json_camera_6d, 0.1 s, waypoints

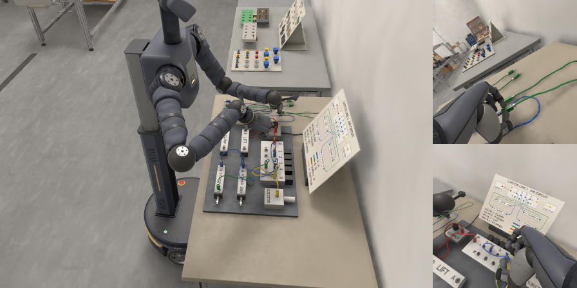R 190 -57 1578, 4 48 88, 100 -3 -3, 12, tips 17 28 106, 17 66 108, 6 44 74, -10 40 66, -21 39 59. L 350 -168 2001, 22 68 70, -7 73 -68, 2, tips 18 -34 106, 18 -57 108, 6 -45 64, -10 -42 57, -22 -41 51. Base. Camera 1250, -4 -75 -66
{"right": {"position": [0.190, -0.057, 1.578], "rotation": [-0.016, -0.877, 0.480, 0.999, -0.032, -0.026], "gripper": 0.012, "thumb": [0.017, 0.028, 0.106], "index": [0.017, 0.066, 0.108], "middle": [0.006, 0.044, 0.074], "ring": [-0.010, 0.040, 0.066], "little": [-0.021, 0.039, 0.059]}, "left": {"position": [0.350, -0.168, 2.001], "rotation": [0.972, -0.101, -0.213, -0.074, 0.726, -0.683], "gripper": 0.002, "thumb": [0.018, -0.034, 0.106], "index": [0.018, -0.057, 0.108], "middle": [0.006, -0.045, 0.064], "ring": [-0.010, -0.042, 0.057], "little": [-0.022, -0.041, 0.051]}, "base": [0.000, 0.000, 0.000]}

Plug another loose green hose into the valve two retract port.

{"right": {"position": [0.204, -0.085, 1.610], "rotation": [-0.012, -0.879, 0.477, 0.999, -0.029, -0.028], "gripper": 0.011, "thumb": [0.017, 0.028, 0.107], "index": [0.017, 0.066, 0.108], "middle": [0.006, 0.044, 0.074], "ring": [-0.010, 0.040, 0.066], "little": [-0.022, 0.039, 0.060]}, "left": {"position": [0.329, -0.183, 2.002], "rotation": [0.959, -0.038, -0.282, -0.129, 0.826, -0.548], "gripper": 0.000, "thumb": [0.018, -0.042, 0.102], "index": [0.020, -0.047, 0.102], "middle": [0.006, -0.045, 0.064], "ring": [-0.011, -0.043, 0.056], "little": [-0.022, -0.041, 0.051]}, "base": [0.000, 0.000, 0.000]}
